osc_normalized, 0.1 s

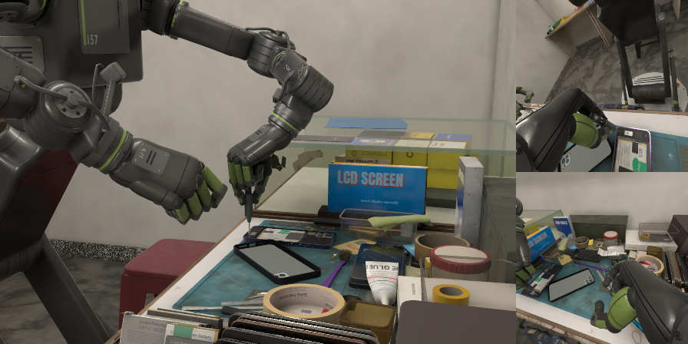R 370 -243 136, 0 65 -76, 100 0 0, 16, tips 17 25 107, 17 69 108, 6 44 74, -10 40 66, -21 39 59. L 369 1 87, -5 5 -100, 82 58 -1, 2, tips 17 -34 124, 16 -56 126, 6 -45 62, -10 -44 56, -20 -38 54. Base. Camera 690 -953 349, -29 93 -21, 95 30 -1

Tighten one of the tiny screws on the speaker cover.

[0.000, 0.000, 0.000, 0.000, 0.000, 0.000, 0.66, 0.000, 0.000, 0.000, 0.000, 0.000, 0.000, 0.000, 0.000, 0.000, 0.000, 0.000, 0.000, 0.000, 0.000, 0.000, -0.002, 0.000, 0.000, 0.000, 0.001, -0.042, 1.00, 0.000, 0.000, 0.000, 0.000, 0.000, 0.000, 0.000, 0.000, 0.000, 0.000, 0.000, 0.000, 0.000, 0.000, 0.000, 0.000, 0.000, 0.000]
